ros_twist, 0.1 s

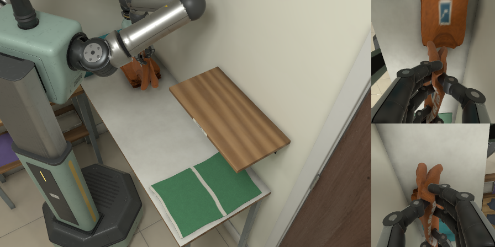R 404 -219 1036, 4 3 -100, -72 69 -1, 4, tips 0 -14 145, 23 1 145, 0 8 148, -23 2 145. L 482 -139 1035, -3 -5 -100, 73 -68 1, 4, tips 0 15 144, 23 6 144, 0 -6 147, -23 2 146. Base. Camera -697 -831 2130, 59 22 -78, 36 -93 1

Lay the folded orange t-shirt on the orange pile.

right_twist: {linear: {x: 0.025, y: -0.021, z: 0.001}, angular: {x: -0.03, y: -0.01, z: 0.28}}
right_gripper: {position: 0.000}
right_thumb: {thumb_x: 0.000, thumb_y: 0.000, thumb_z: 0.000}
right_index: {index_x: 0.000, index_y: 0.000, index_z: 0.000}
right_middle: {middle_x: 0.000, middle_y: 0.000, middle_z: 0.000}
right_ring: {ring_x: 0.000, ring_y: 0.000, ring_z: 0.000}
left_twist: {linear: {x: -0.006, y: 0.000, z: 0.000}, angular: {x: -0.03, y: -0.02, z: 0.35}}
left_gripper: {position: 0.000}
left_thumb: {thumb_x: 0.000, thumb_y: 0.000, thumb_z: 0.000}
left_index: {index_x: 0.000, index_y: 0.000, index_z: 0.000}
left_middle: {middle_x: 0.000, middle_y: 0.000, middle_z: 0.000}
left_ring: {ring_x: 0.000, ring_y: 0.000, ring_z: 0.000}
cmd_vel: {linear: {x: 0.000, y: 0.000}, angular: {z: 0.00}}
